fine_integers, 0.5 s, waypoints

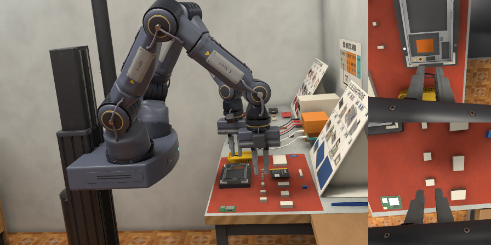R 477 -272 871, 0 0 -100, 100 -1 0, 16. L 393 3 840, 0 0 -100, -99 16 0, 15. Base. Camera 486 -1441 1286, -18 96 -22, 98 16 -10
47677,-27236,87092,22313,22095,33,1592,39315,262,84047,-20315,23948,65,1503,0,0,0

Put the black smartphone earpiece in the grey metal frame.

47708,-27244,87055,22308,22089,35,1592,38778,-1555,81925,-22115,22308,42,1377,3,6,-3
